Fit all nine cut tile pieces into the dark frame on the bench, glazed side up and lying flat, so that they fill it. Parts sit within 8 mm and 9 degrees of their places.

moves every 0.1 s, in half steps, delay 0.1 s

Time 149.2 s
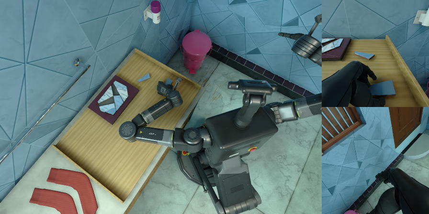C571 R647686405481559578596529501096t515488623i521606624m504606625r487607622l472604602e692670323 L496771384523579557593500462031t515485624i515422625m507456574r490460567l479461560e447739299

L500502500
L500504500
L500498500
Lt499500500
L500498500
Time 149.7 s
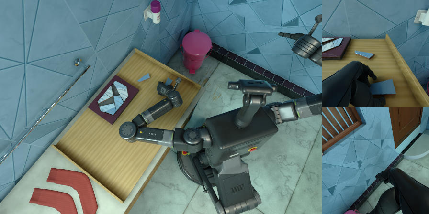C571 R647686405481559578596529502096t515488623i521606624m504606625r487607622l472604602e692670323 L496771384523579557592500462031t516485624i515422625m507456574r490460567l479461560e447739299

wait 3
Lt499499500
Lt499495500i499505500
hold
Lt500495500i500505500
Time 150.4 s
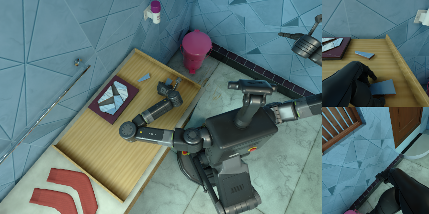C571 R647686405481559578596529501096t515488623i521606624m504606625r487607622l472604602e692670323 L496771384523579557593500462026t515482625i515425625m507456574r490460567l479461560e447739299

Lt499495500i500505500
Li500505500
Lt499496500i500505500
Lt499495500i500505500
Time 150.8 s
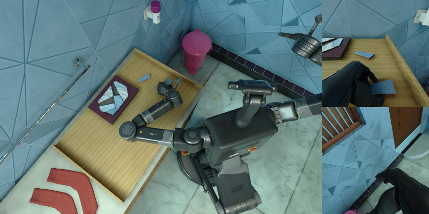C571 R647686405481559578596529501096t515488623i521606624m504606625r487607622l472604602e692670323 L496771384523579557593500462020t516478625i515430625m507456574r490460567l479461560e447739299

Lt499495500i500505500
Lt499494500i500505500
Lt500496499i501504499r500500499
Lt500490497i501509497m500500498r500500498l500500498
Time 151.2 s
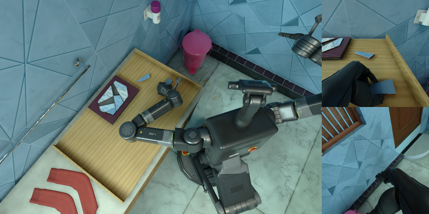C571 R647686405481559578596529502096t515488623i521606624m504606625r487607622l472604602e692670323 L496771384523579557593500462017t516476625i515433626m507456574r490460567l479461560e447739299

Lt500487496i502512496m500500497r500500497
L500490500t500491498i501507498m500500497r500500497l501500497
L497480498503502499500t500493499i501505499m500500497r500500497
L481466492506504499500t500494499m500500497r500500497l501499497
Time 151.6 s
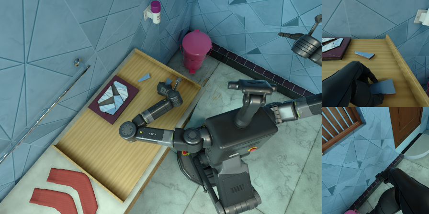C571 R647686405481559578596529501096t515488623i521606624m504606625r487607622l472604602e692670323 L496770384524579557592500462016t515475624i515433625m507456571r490460563l479461557e447739299

L457458485507508497500m500500497r500500497
L428458474509514494500t500493499i500507499m500500497r500500497l500500498
L403464467514520490500t501491498i501508498m500500497l500500498
L390472463517522490500t501490498i501510498m500500497r500499498l500500498
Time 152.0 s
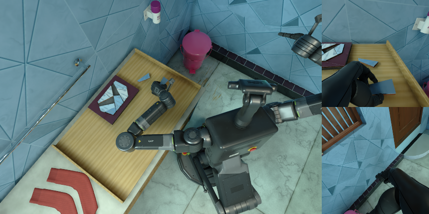C571 R647686405481559578596529502096t515488623i521606624m504606625r487607622l472604602e692670323 L483762380532574559589499454016t515475624i515433625m507456567r491460560l479460554e446731275

L388476461516522491500t501488497i502511497m500500497r499499498l500499498
L391482464513522492500t501487497i502512497l500499498
L395486466510520492500t501486496i502514496m500499498r499499498e534466423
L404490473509518494500l500499499e523478453
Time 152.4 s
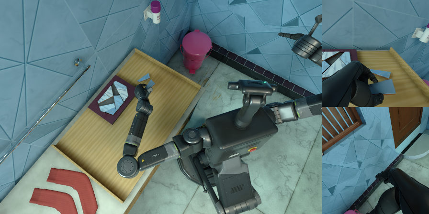C571 R647686404481559578596529502096t515488623i521606624m504606625r487607622l472604602e692670323 L462759373545567559580498441015t515475624i515434625m507456564r490459558l479459552e453721251

L417490476508516496500r500499499l500499499e514490473
L424494479505514496500r500498499e506502487
L421494477504514498500e502516494
L413496474502518497500
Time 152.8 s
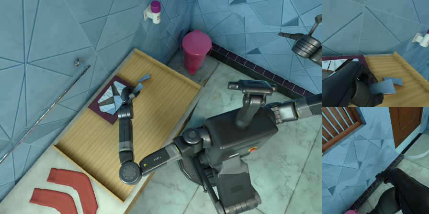C571 R647686404481559578596529502096t515488623i521606624m504606625r487607622l472604602e692669323 L447757369552563558575499434015t515475624i515434625m507455563r490458556l478458551e455720248

L403496472501520498500
L397496470501522498500
L391498468500522500500
L389500467499524502500
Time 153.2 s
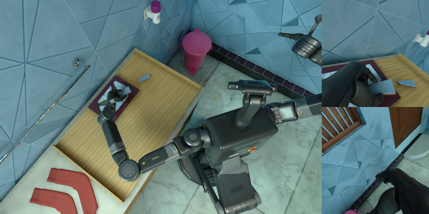C571 R646686404481559578596529502096t515488623i521606624m504606625r487607622l472604602e692670323 L424757361562561549563498423015t515475624i515434625m507455563r490457556l478458551e452725254

L393506468497522505500
L407508472497518505500
L424512476498514503500
L448516484498510503500
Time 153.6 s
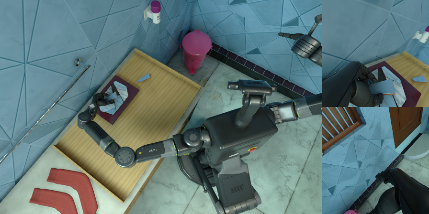C571 R646686404481559578596529502096t515488623i521606624m504606625r487607622l472604602e692670323 L406759356566563540553498415015t515475624i515434625m507455563r490457556l478458551e447727266

L468514490499506502500
hold
hold
L501496498499500502500
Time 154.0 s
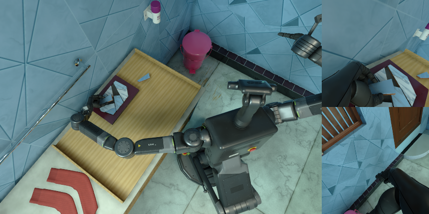C571 R646686405481559578596529502096t515488623i521606624m504606625r487607622l472604602e692670323 L400761354568564537550498413015t515475624i515434625m507455563r490457556l478458551e445729277

hold
hold
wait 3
L504496501
hold
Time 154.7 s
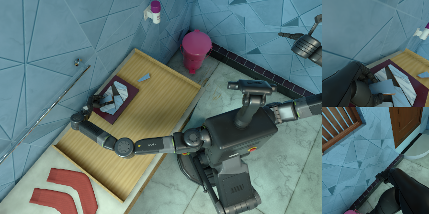C571 R646686405481559578596529502096t515488623i521606624m504606625r487607622l472604602e692670323 L400761354567564537550498413015t515475624i515434625m507455563r490457556l478458551e445729277

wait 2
L503498499
L503502499503504499500
L503506499
L502508501
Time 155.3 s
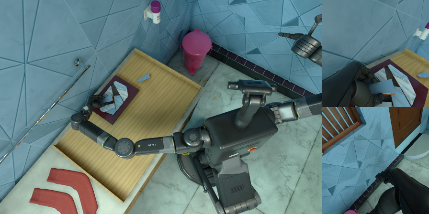C571 R646686405481559578596529502096t515488623i521606624m504606625r487607622l472604602e692670323 L400762354568564536549498413015t515475624i515434625m507455563r490457556l478458551e445729277

L500506500
L501506498
L501506498
L498508499
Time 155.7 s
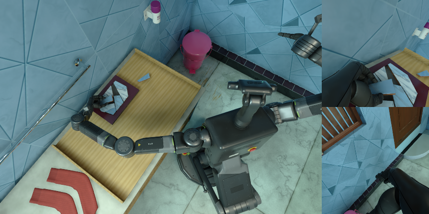C571 R646686405481559578596529502096t515488623i521606624m504606625r487607622l472604602e692670323 L400764354568564536548499412015t515475624i515434625m507455563r490457556l478458551e445730278

L498506499
hold
hold
L503496499499500502500t501489498i502511497
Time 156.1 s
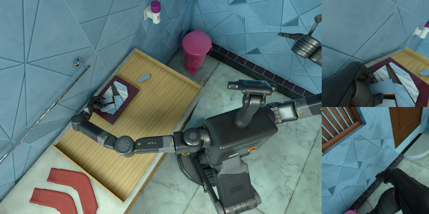C571 R646686405481559578596529502096t515488623i521606624m504606625r487607622l472604602e692670323 L400765354568564536548499412015t515475624i515434625m507455563r490457556l478458551e445730279

Lt501496499i501504499
Lt500501500i500499500
Lt500501500
L503490499t500502500i500498500
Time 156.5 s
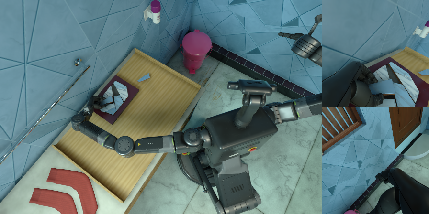C571 R646686405481559578596529502096t515488623i521606624m504606625r487607622l472604602e692670323 L400765354568564536548498412017t515476624i515432625m507455563r490457556l478458551e445730279

L504482501t500502500i500498500
L513470509497500505500t500506500i500493500m500501504r500501502l500501501
L526464518492500512500t500509500i500490500m500501507r500501504l501502505
L544466531487500523500t500507500m500502507r500503505l500501504
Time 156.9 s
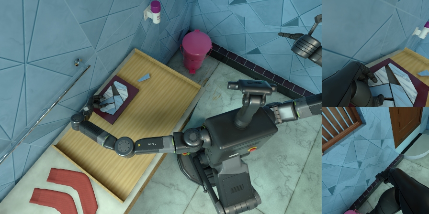C571 R646686405481559578596529501096t515488623i521606624m504606625r487607622l472604602e692670323 L401762355566566535548498412023t515480624i515428625m507456565r490458557l478459551e446728275

L558476540484500530500i500495500m499500506r500501506l501502504
L566484548482500536500m499500504l501502503
L570488551482500536500r500499503l501501503
L568490549481500535500m500500502r500500502
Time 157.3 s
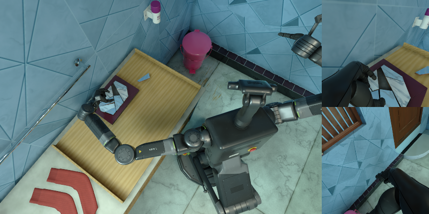C571 R647686404481559578596529501096t515488623i521606624m504606625r487607622l472604602e692670323 L412758363550582526548498413031t515485624i515421625m506457573r490459563l479461557e447727268

L569494548481500535500r500500502l500500502
L568496549481500535500
L570498551481500535500l500500501
L568500549481500535500
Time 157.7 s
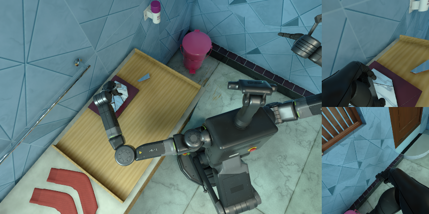C571 R646686404481559578596529501096t515488623i521606624m504606625r487607622l472604602e692669323 L425758372528595514549498413032t515486624i515421625m506457574r490459566l479461559e446726272

L567502547481498535500e492492550
L567504547481498535500r500501500e494488561
L568504549481500535500e496486573
L568506549481500535500
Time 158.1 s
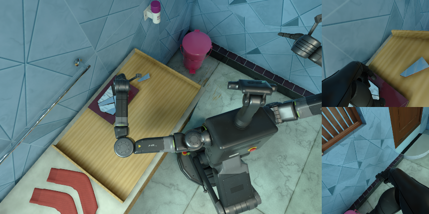C571 R647686405481559578596529501096t515488623i521606624m504606625r487607622l472604602e692669323 L437759381504600501550499413032t515486624i515421625m506457574r490460566l479461559e445724284

L566508548481500535500
L569510548479500537500
L567514547481500535500
L561516542483498532500
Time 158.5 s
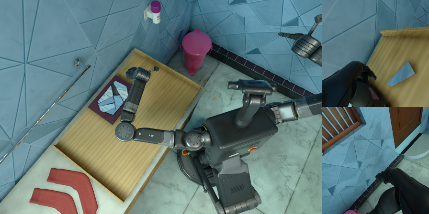C571 R647686405481559578596529501096t515488623i521606624m504606625r487607622l472604602e692669323 L449761390482598489550499413032t515486624i515421625m506457574r490460566l479461559e446723299

L554518538483500527500
L539520527488500521500e524492568
L526520518493500514500
L513512506
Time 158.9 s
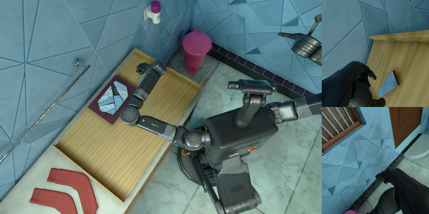C571 R647686405481559578596529501096t515488623i521606624m504606625r487607622l472604602e692670323 L459764398463590478551500414032t515486624i515421625m506457574r490460566l479461559e451722317

L504502501499500502500
hold
hold
L501498498
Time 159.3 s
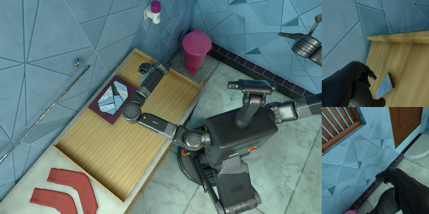C571 R647686405481559578596529501096t515488623i521606624m504606625r487607622l472604602e692670323 L460766398461589477551500414032t515486624i515421625m506457574r490460566l479461559e452722320

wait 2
L499498497
hold
L499498497
hold
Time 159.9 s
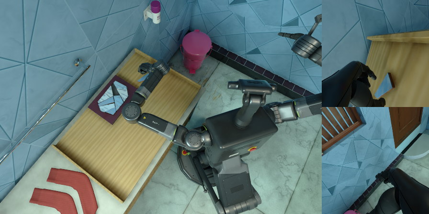C571 R647686405481559578596529501096t515488623i521606624m504606625r487607622l472604602e692670323 L460766398461589477551500414032t515486624i515421625m506457574r490460566l479461559e452722319

hold
L501500498t500498500i500502500
L498504499t500493500i500507500m500500499r500500499l500500499
L498508499t500498500i500502500m500499500r500500501l501500500
L498510499
L501512498m500500501r500500501l500500501
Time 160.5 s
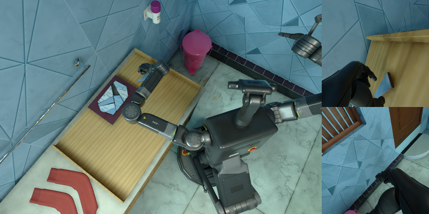C571 R647686405481559578596529501096t515488623i521606624m504606625r487607622l472604602e692670323 L460768398461589477551500414026t515482624i515425625m506456574r490460566l479461559e452723319

L501510498
L501508498
L499506497
L499506497
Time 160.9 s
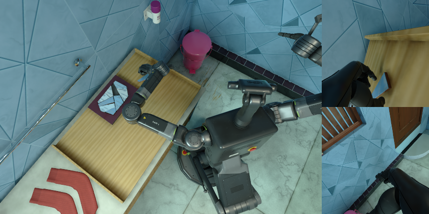C571 R647686405481559578596529501096t515488623i521606624m504606625r487607622l472604602e692670323 L460770398461589477551500414028t515483624i515423625m506457575r490460566l478461560e452724319

L501504498
L501504498
L501502498
L501504498
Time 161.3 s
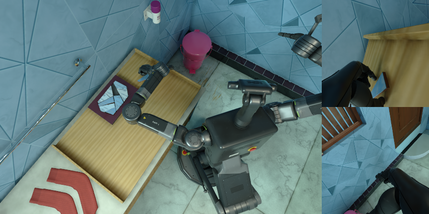C571 R647686405481559578596529501096t515488623i521606624m504606625r487607622l472604602e692670323 L460771398461589477551500414028t515483624i515424625m506457575r490460566l478461560e452724319

hold
L499498497
hold
hold
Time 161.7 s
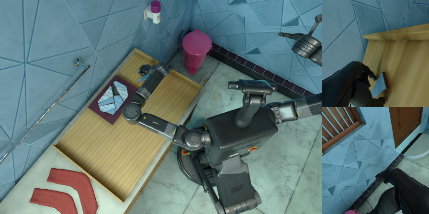C571 R647686405481559578596529501096t515488623i521606624m504606625r487607622l472604602e692670323 L460771398461589477551500414028t515483624i515423625m506457575r490460566l478461560e452724320

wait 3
L500498500t500496500i500504500
Lt500495500i500505500
Lt500495500i500505500
Lt500496500i500505500
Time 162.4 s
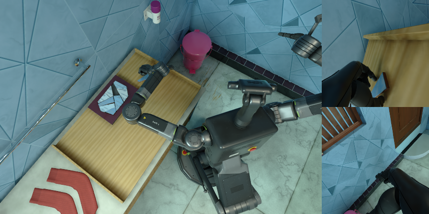C571 R647686405481559578596529501096t515488623i521606624m504606625r487607622l472604602e692670323 L460771399461589477551500414023t515479624i515427625m506457574r490460566l478461560e452724320

L499498497501500498500t500496500i500505500
Li500506500
Lt500496500i500506500
Lt500496500i500506500
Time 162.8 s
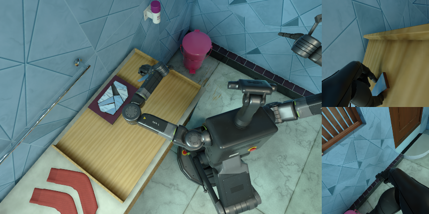C571 R647686405481559578596529501096t515488623i521606624m504606625r487607622l472604602e692670323 L460771398461589477551500414017t515476624i515432626m506457574r490460566l478461560e452724319

Lt500496500i500507500
Lt500496500i501507500
Lt500497499i501506498
Lt501492498i502510497m500500498r500499498l501499498
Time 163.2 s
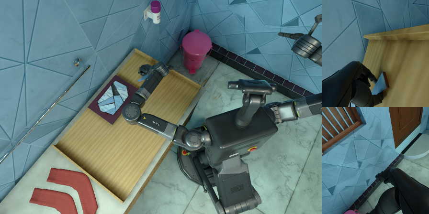C571 R647686405481559578596529501096t515488623i521606624m504606625r487607622l472604602e692670323 L460771399461589477551500414013t515474625i515435626m506457574r490460566l478461560e452724319

L501492498t501486496i502515495m500500497r500500497
L499480497499502502500t501487497i502512497l501499497
L493468495497508505500t501489497i501510497m500500497r500500497
L487464491496516509500t501494499i501505499m500500497r500500497l500500498
